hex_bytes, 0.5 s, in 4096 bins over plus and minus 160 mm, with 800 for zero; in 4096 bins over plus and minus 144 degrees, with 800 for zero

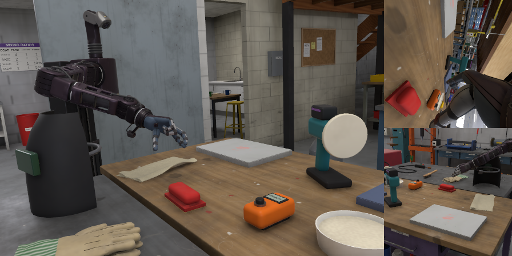R -80 218 910, 30 57 -76, 93 0 36, 79, tips 13 -7 104, 20 83 106, 5 85 107, -8 34 56, -18 32 50. Camera 363, -1 18 98, 100 6 0

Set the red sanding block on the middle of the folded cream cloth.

8197D89867D08137DF1A87FF87380F7FB7C280E8007D57FC800800800800800800
